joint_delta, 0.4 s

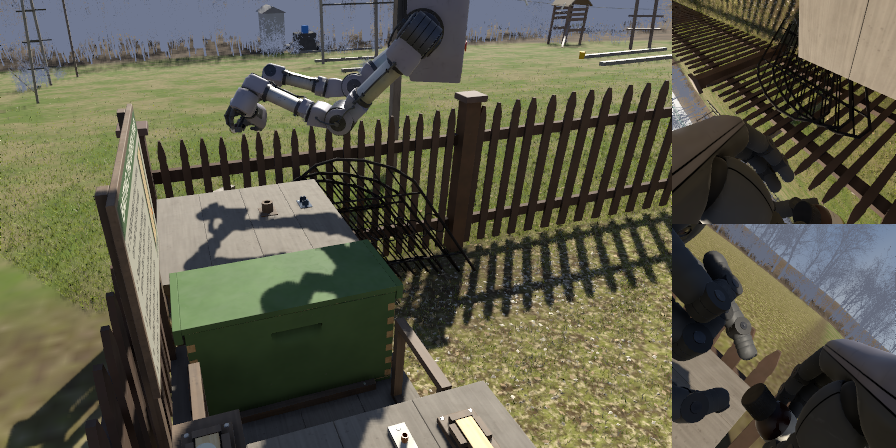R joints 43 -15 60 22 -59 -40, 714 -19 242, 23 21 -95, 70 64 31, 26, tips 14 25 124, 22 66 125, 5 67 125, -12 43 55, -28 40 51. L joints 37 -8 74 49 -90 -160, 658 25 265, 73 -57 -37, 68 63 38, 36, tips 16 -21 124, 23 -73 125, 5 -72 125, -11 -40 66, -27 -38 59. Torso joints 606. Base. Camera -51 1675 783, 20 -86 -47, -98 -22 -1

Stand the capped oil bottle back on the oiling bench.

R429512553536493585485t505538484i499482494m500481492r500500500l500500500 L453529645534429573501t499501500i500500500m500500500r500500500l500500500
